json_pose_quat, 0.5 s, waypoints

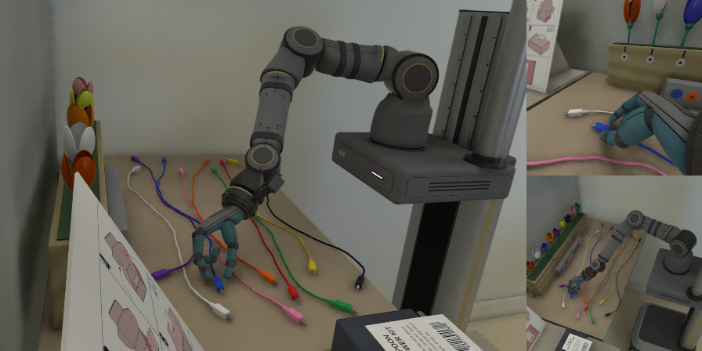R 562 286 19, 2 67 -74, 100 -2 0, 9, tips 13 24 105, 13 55 105, 5 36 63. Base. Camera 740 908 413, -34 -88 -33, -94 33 10
{"arm": {"position": [0.562, 0.286, 0.019], "rotation": [0.250, -0.668, -0.653, -0.256], "gripper": 0.009, "thumb": [0.013, 0.024, 0.105], "index": [0.013, 0.055, 0.105], "middle": [0.005, 0.036, 0.063]}, "base": [0.000, 0.000, 0.000]}

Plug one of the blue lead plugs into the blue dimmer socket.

{"arm": {"position": [0.563, 0.289, 0.012], "gripper": 0.008, "thumb": [0.013, 0.027, 0.105], "index": [0.013, 0.053, 0.105]}}
